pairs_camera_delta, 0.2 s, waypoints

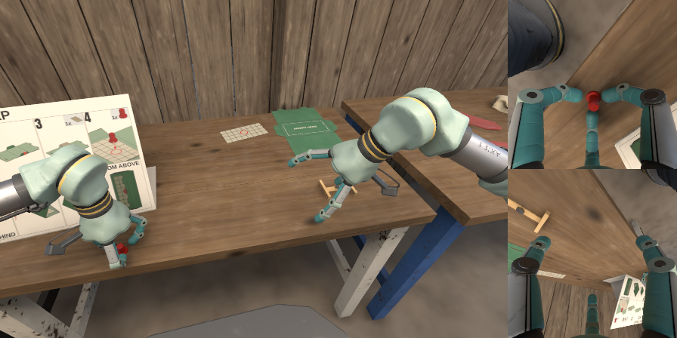R 148 38 563, -42 49 76, -83 14 -54, 139, tips 0 -76 149, 68 39 148, -68 39 148. L -299 187 566, 0 77 64, -99 -9 11, 32, tips 0 24 132, 21 -12 132, -20 -12 132. Base. Camera 512, 0 -77 -64

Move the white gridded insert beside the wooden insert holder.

R: position x=+0 y=+0 z=+0 grip=+3 thumb thumb_x=+0 thumb_y=-6 thumb_z=-2 index index_x=+4 index_y=+2 index_z=-1 middle middle_x=-3 middle_y=+2 middle_z=-1 | L: position x=+0 y=+0 z=+0 grip=-1 thumb thumb_x=+0 thumb_y=+0 thumb_z=+0 index index_x=+0 index_y=+0 index_z=+0 middle middle_x=+0 middle_y=+0 middle_z=+0
